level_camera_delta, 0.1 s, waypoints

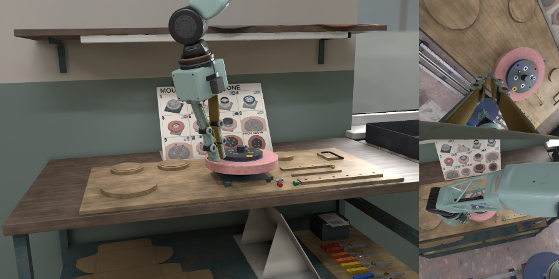R 10 257 1025, 17 97 15, 60 -22 77, 12. Base. Camera 381, -1 21 98, 100 3 0

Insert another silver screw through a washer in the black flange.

R509479514509467478488 B500499500
